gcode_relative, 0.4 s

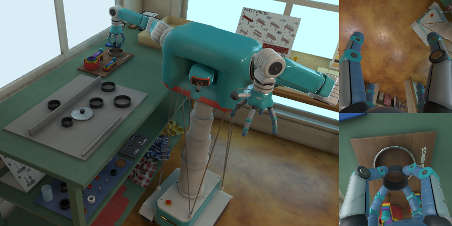R -198 -775 94, 2 0 -100, 64 77 1, 39, tips 0 -26 123, 26 0 123, 0 26 123, -27 0 123. L 422 369 367, 1 0 -100, 1 -100 0, 126, tips 0 73 123, 73 0 123, 0 -73 123, -73 0 123. Base. Camera 1299 575 987, -70 -42 -58, -56 83 7

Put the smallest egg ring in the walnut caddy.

T1 G91 G1 X-0.5 Y-1.0 Z-11.7 A0.0 B0.0 C0.0 S24.4
